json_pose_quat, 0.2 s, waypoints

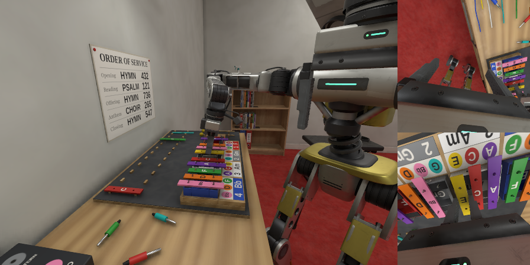R 365 -287 94, 13 -12 -99, 68 73 0, 23. L 436 140 284, 0 0 -100, 26 -97 0, 110. Base. Camera 732 220 351, -51 -81 -29, -84 54 -3
{"right": {"position": [0.365, -0.287, 0.094], "rotation": [0.080, 0.366, 0.927, -0.032], "gripper": 0.023}, "left": {"position": [0.436, 0.140, 0.284], "rotation": [0.001, -0.992, -0.129, 0.001], "gripper": 0.110}, "base": [0.000, 0.000, 0.000]}

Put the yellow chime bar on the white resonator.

{"right": {"position": [0.365, -0.288, 0.086], "gripper": 0.000}}
